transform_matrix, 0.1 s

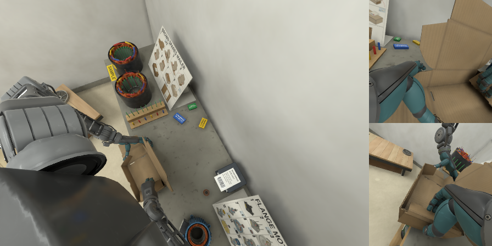R 28 122 45, 0 -3 -100, 20 98 -3, 37, tips 11 17 124, 21 66 125, 4 72 125, -12 70 121. L 74 323 35, -10 -74 -67, -99 9 5, 96, tips 15 36 106, 22 -129 107, 4 -130 108, -13 -131 105. Base. Head 55 69. Camera 192 46 930, 21 30 -93, 82 -57 0
right matrix: -0.979 0.202 -0.004 0.028 0.202 0.979 -0.031 0.122 -0.003 -0.031 -1.000 0.045; gripper: 0.037; thumb: 0.011 0.017 0.124; index: 0.021 0.066 0.125; middle: 0.004 0.072 0.125; ring: -0.012 0.070 0.121
left matrix: -0.019 -0.995 -0.102 0.074 -0.669 0.089 -0.738 0.323 0.743 0.054 -0.667 0.035; gripper: 0.096; thumb: 0.015 0.036 0.106; index: 0.022 -0.129 0.107; middle: 0.004 -0.130 0.108; ring: -0.013 -0.131 0.105
base: 0.000 0.000 0.000
head: 0.959 1.199

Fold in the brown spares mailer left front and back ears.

right matrix: -0.978 0.207 -0.012 0.028 0.207 0.977 -0.042 0.119 0.003 -0.044 -0.999 0.036; gripper: 0.022; thumb: 0.016 0.042 0.119; index: 0.021 0.062 0.123; middle: 0.004 0.065 0.124; ring: -0.012 0.069 0.122
left matrix: 0.036 -0.999 -0.023 0.070 -0.669 -0.007 -0.743 0.332 0.742 0.042 -0.669 0.034; thumb: 0.016 0.036 0.106; index: 0.021 -0.130 0.107; ring: -0.012 -0.130 0.105
